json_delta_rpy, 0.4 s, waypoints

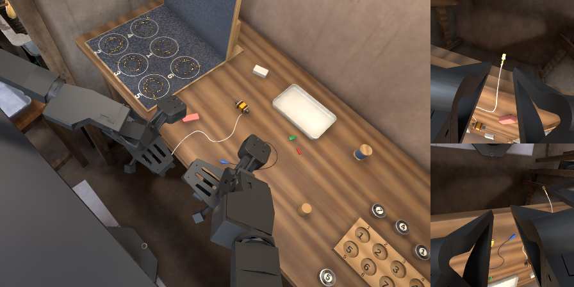R 357 -196 60, 3 31 -95, -22 93 29, 24. L 357 -50 4, 24 -17 -96, 9 98 -15, 29. Camera 204 -283 636, 39 25 -89, 68 -72 10

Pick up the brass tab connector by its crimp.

{"right": {"rotation": {"roll": 0.0, "pitch": -0.1, "yaw": 0.0}}, "left": {"position": {"x": 8.2, "y": -6.6, "z": -19.4}, "rotation": {"roll": -2.2, "pitch": -12.2, "yaw": 1.2}}}
